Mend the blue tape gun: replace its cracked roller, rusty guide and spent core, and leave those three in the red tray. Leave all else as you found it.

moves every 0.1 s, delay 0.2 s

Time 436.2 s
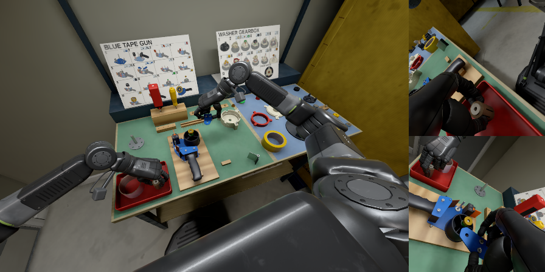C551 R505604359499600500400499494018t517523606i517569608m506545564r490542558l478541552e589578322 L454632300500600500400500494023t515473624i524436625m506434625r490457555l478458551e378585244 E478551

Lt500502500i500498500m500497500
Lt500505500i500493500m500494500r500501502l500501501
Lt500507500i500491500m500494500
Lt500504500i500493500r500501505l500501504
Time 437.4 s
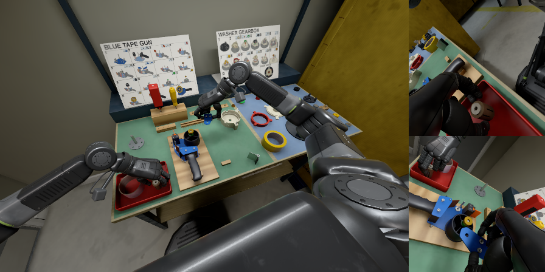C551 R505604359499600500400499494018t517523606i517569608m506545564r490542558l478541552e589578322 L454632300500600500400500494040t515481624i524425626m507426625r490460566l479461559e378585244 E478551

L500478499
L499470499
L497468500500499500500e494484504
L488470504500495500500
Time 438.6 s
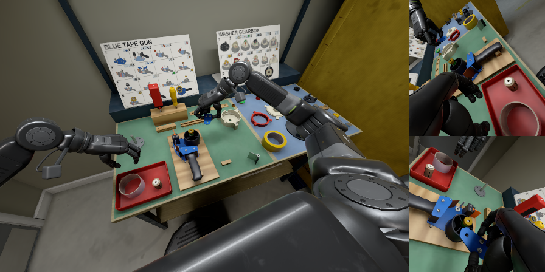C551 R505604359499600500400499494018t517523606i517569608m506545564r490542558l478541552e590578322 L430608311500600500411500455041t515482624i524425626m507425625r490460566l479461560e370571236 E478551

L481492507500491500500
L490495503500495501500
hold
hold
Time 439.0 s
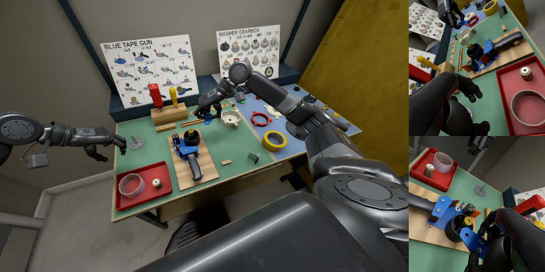C551 R505604359499600500400499494018t517523606i517569608m506545564r490542558l478541552e590578322 L420604315501600500420500440041t515482624i524425626m507425625r490460566l479461560e369569233 E478551

hold
hold
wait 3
B500499499
B500498498
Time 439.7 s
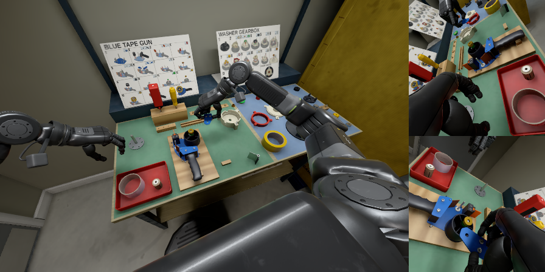C551 R505604359499600500400499494018t517523606i517569608m506545564r490542558l478541552e590578322 L419604315500600500420500440041t515482624i524425626m507425625r490460566l479461560e369568233 E478551

B500498497
B500498497
B500497496
L500499499 B501497496
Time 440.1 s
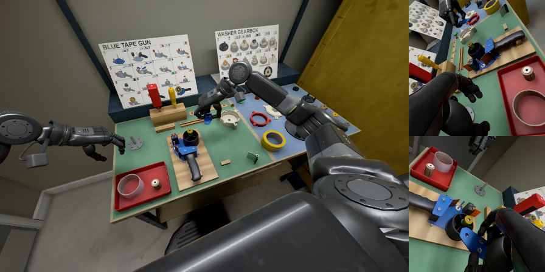C551 R505604359499600500400499494018t517523606i517569608m506545564r490542558l478541552e589578322 L419604315500600500420500440041t515482624i524425626m507425625r490460566l479461560e369568233 E478551

B501496495
R500499499 B500496495
B500495494
B500496494
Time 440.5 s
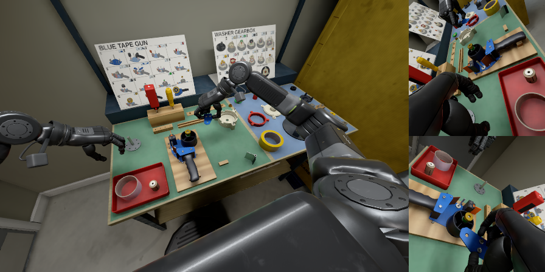C551 R505604359499600500400499494018t517523606i517569608m506545564r490542558l478541552e589578322 L420604315500600500420500440041t515482624i524425626m507425625r490460566l479461560e369568233 E478551

B501495493
B501495493
B501494493
B500495493
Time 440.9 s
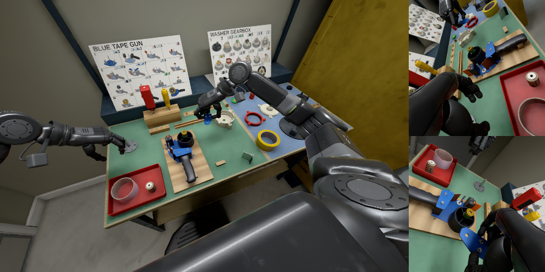C551 R505604359499600500400499494018t517523606i517569608m506545564r490542558l478541552e589578322 L419604315500600500420500440041t515482624i524425626m507425625r490460566l479461560e368568233 E478551

B500495492
B500495492
B501494493
B501494493
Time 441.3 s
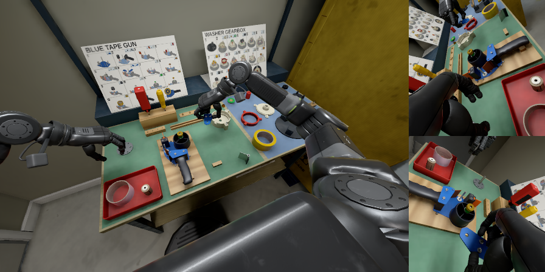C551 R504604359499600500400499494018t517523606i517569608m506545564r490542558l478541552e589578322 L419604315500600500420500440041t515482624i524425626m507425625r490460566l479461560e368568233 E478551

B501494492
B500494492
B500495493
B500495494
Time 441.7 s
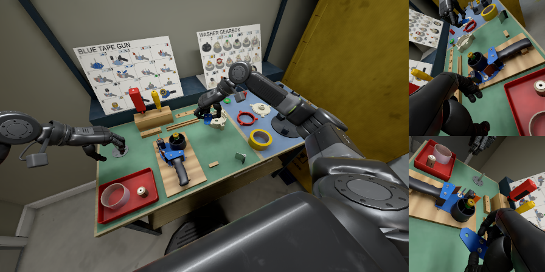C551 R505604359499600500400499494018t517523606i517569608m506545564r490542558l478541552e589578322 L419604315500600500420500440041t515482624i524425626m507425625r490460566l479461560e368568232 E478551

B501495494
B501495494
B500496494
B500496494
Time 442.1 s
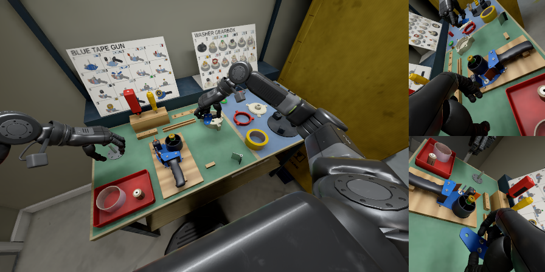C551 R505604359499600500400499494018t517523606i517569608m506545564r490542558l478541552e590578322 L419604315500600500420500440041t515482624i524425626m507425625r490460566l479461560e369568233 E478551

B500497495
B501497496
B500497497
B500497497
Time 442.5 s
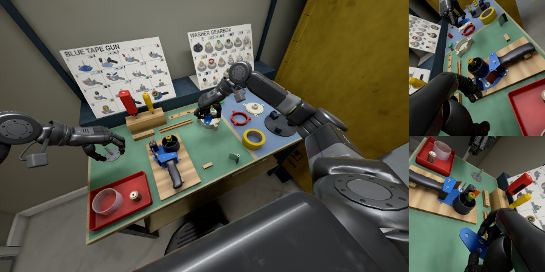C551 R504604359499600500400499494018t517523606i517569608m506545564r490542558l478541552e589578322 L419604315500600500420500440041t515482624i524425626m507425625r490460566l479461560e368568233 E478551

B500498497
hold
hold
hold
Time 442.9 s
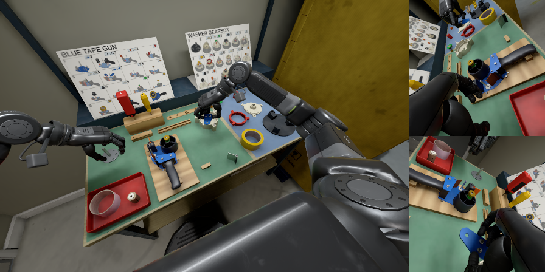C551 R504604359499600500400499494018t517523606i517569608m506545564r490542558l478541552e589578322 L419604315500600500420500440041t515482624i524425626m507425625r490460566l479461560e369568233 E478551

B500500499
B500499499
B500499498
B500498498
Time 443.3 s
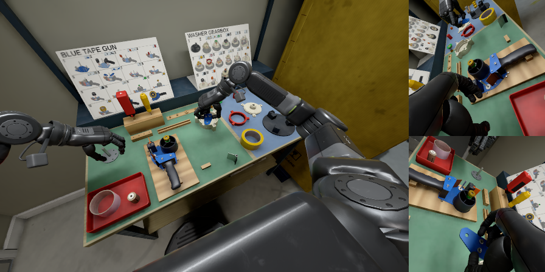C551 R505604359499600500400499494018t517523606i517569608m506545564r490542558l478541552e590578322 L419604315500600500420500440041t515482624i524425626m507425625r490460566l479461560e369568233 E478551

B500498497
B501497497
B501497496
B500496495
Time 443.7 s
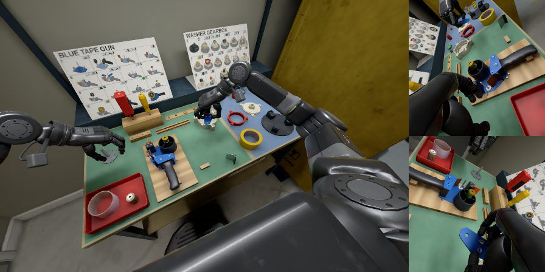C551 R504604359499600500400499494018t517523606i517569608m506545564r490542558l478541552e589578322 L419604315500600500420500440041t515482624i524425626m507425625r490460566l479461560e369568233 E478551

B500496495
B500496495
B501496494
B501495493
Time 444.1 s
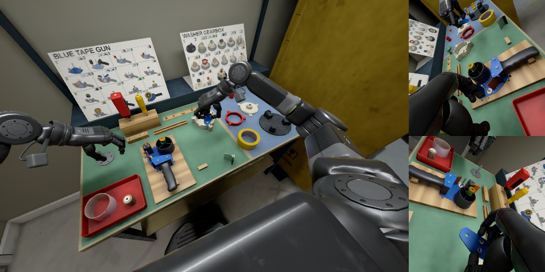C551 R505604359499600500400499494018t517523606i517569608m506545564r490542558l478541552e590578322 L420604315500600500420500440041t515482624i524425626m507425625r490460566l479461560e369568233 E478551

B501495493
B500495493
B500495493
B500494493
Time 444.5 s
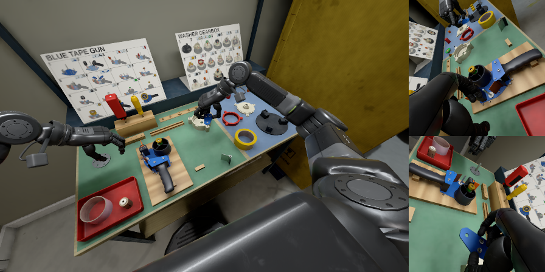C551 R505604359499600500400499494018t517523606i517569608m506545564r490542558l478541552e589578322 L419604315500600500420500440041t515482624i524425626m507425625r490460566l479461560e369568233 E478551

B501494493
B501494492
B500495492
B500495493
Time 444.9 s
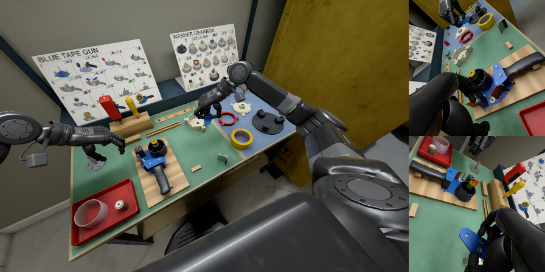C551 R505604359499600500400499494018t517523606i517569608m506545564r490542558l478541552e589578322 L419604315500600500420500440041t515482624i524425626m507425625r490460566l479461560e368568233 E478551

B501495493
B501494493
B500494493
B500495493
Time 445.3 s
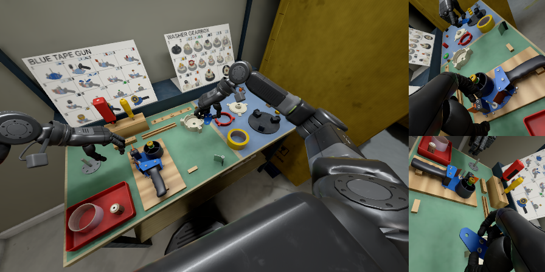C551 R504604359499600500400499494018t517523606i517569608m506545564r490542558l478541552e589578322 L419604315500600500420500440041t515482624i524425626m507425625r490460566l479461560e368568233 E478551

B500496493
B501496494
B501496495
B501496495
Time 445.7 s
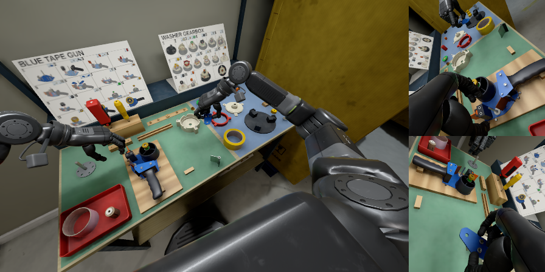C551 R504604359499600500400499494018t517523606i517569608m506545564r490542558l478541552e589578322 L419604315500600500420500440041t515482624i524425626m507425625r490460566l479461560e368568233 E478551

B500496495
B500497496
B500498497
B500498498
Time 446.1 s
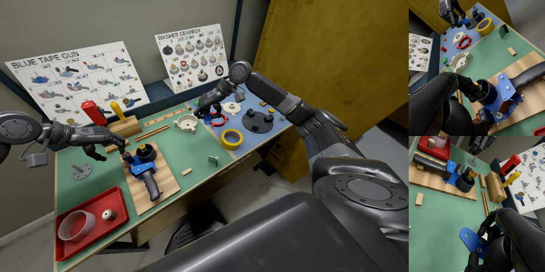C551 R505604359499600500400499494018t517523606i517569608m506545564r490542558l478541552e590578322 L419604315500600500420500440041t515482624i524425626m507425625r490460566l479461560e369568233 E478551

B500498498
hold
hold
B500500499
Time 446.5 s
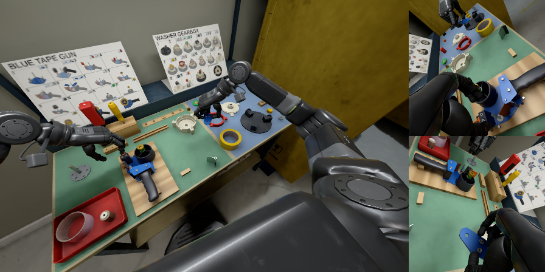C551 R505604359499600500400499494018t517523606i517569608m506545564r490542558l478541552e589578322 L419604315500600500420500440041t515482624i524425626m507425625r490460566l479461560e369568233 E478551

B500499499
B500498498
B500498497
B500498496
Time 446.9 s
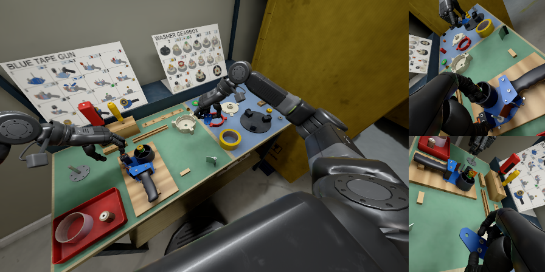C551 R505604359499600500400499494018t517523606i517569608m506545564r490542558l478541552e590578322 L420604315500600500420500440041t515482624i524425626m507425625r490460566l479461560e369568233 E478551

B501497496
B501496495
B500495494
B500495493
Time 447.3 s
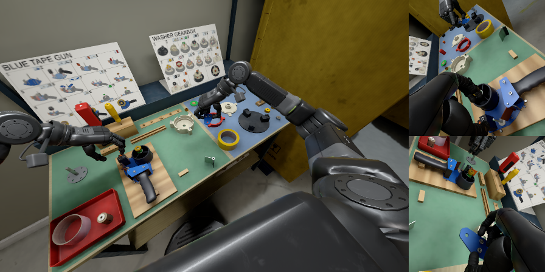C551 R505604359499600500400499494018t517523606i517569608m506545564r490542558l478541552e589578322 L419604315500600500420500440041t515482624i524425626m507425625r490460566l479461560e369568233 E478551

B501495493
B501495493
B500494493
B500494493
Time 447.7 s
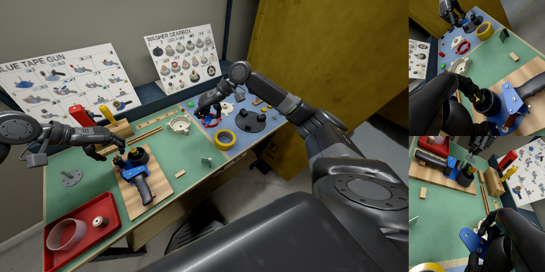C551 R504604359499600500400499494018t517523606i517569608m506545564r490542558l478541552e589578322 L419604315500600500420500440041t515482624i524425626m507425625r490460566l479461560e368568233 E478551

B500495493
B501495493
B501495493
B501496494
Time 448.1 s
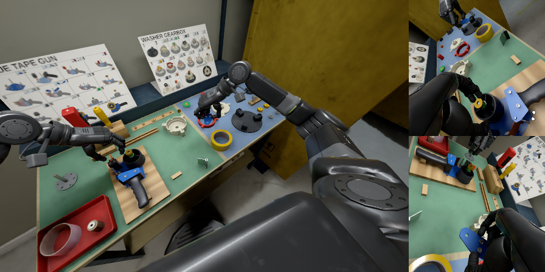C551 R504604359499600500400499494018t517523606i517569608m506545564r490542558l478541552e589578322 L419604315500600500420500440041t515482624i524425626m507425625r490460566l479461560e369568233 E478551

B500497495
B500497496
B500497497
hold
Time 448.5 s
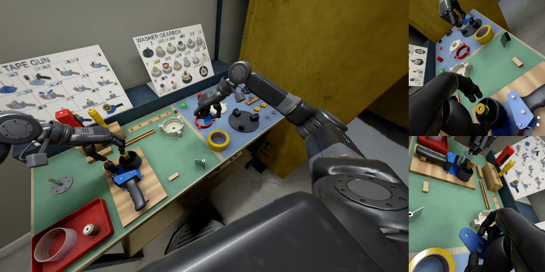C551 R504604359499600500400499494018t517523606i517569608m506545564r490542558l478541552e589578322 L419604315500600500420500440041t515482624i524425626m507425625r490460566l479461560e369568233 E478551

B500499499
hold
B500499499
hold
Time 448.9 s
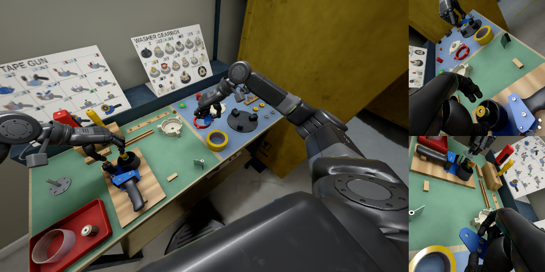C551 R504604359499600500400499494018t517523606i517569608m506545564r490542558l478541552e589578322 L419604315500600500420500440041t515482624i524425626m507425625r490460566l479461560e369568233 E478551

B501499498
B501498497
B501498496
B501498496
